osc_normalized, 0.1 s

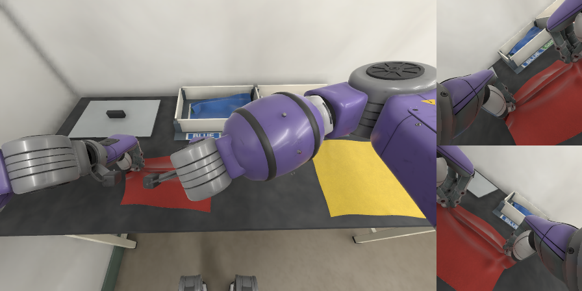R 386 46 70, 2 0 -100, 100 8 1, 0, tips 14 43 123, 21 50 126, 2 48 124, -12 47 122. L 391 218 70, 1 -1 -100, -99 12 -1, 0, tips 16 -39 123, 22 -49 125, 7 -47 124, -13 -47 121. Base. Head 0 54. Camera 169 0 471, 58 0 -81, 0 -100 0

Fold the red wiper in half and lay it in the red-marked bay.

[0.000, -0.004, 0.056, 0.001, 0.040, -0.001, 1.00, 0.000, 0.000, 0.000, 0.000, 0.000, 0.000, 0.000, 0.000, 0.000, 0.000, 0.000, 0.000, -0.003, -0.005, 0.056, 0.012, 0.040, 0.007, 1.00, 0.000, 0.000, 0.000, 0.000, 0.000, 0.000, 0.000, 0.000, 0.000, 0.000, 0.000, 0.000, 0.000, 0.000, 0.000, 0.000, 0.000]
